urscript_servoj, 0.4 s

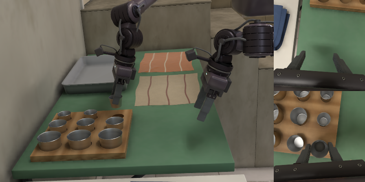R joints 71 0 -94 64 -65 -29 137, 544 82 91, 32 6 -95, 20 -98 0, 46. L joints -47 -3 25 143 -56 -63 42, 278 265 113, 39 0 -92, 0 -100 0, 75. Torso joints 837. Base. Camera 368 1237 556, 8 -93 -36, -100 -6 -8
servoj([1.2476, -0.0052, -1.6341, 1.1131, -1.1371, -0.5128, 2.3844]) # right
rq_move(148) # right
servoj([-0.8145, -0.0477, 0.4285, 2.4886, -0.9802, -1.1060, 0.7309]) # left
rq_move(81) # left
set_torso([0.837])
set_base([0.000, 0.000, 0.0000])

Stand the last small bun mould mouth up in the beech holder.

servoj([1.2010, -0.0121, -1.6665, 1.0645, -1.0606, -0.5192, 2.3314]) # right
rq_move(155) # right
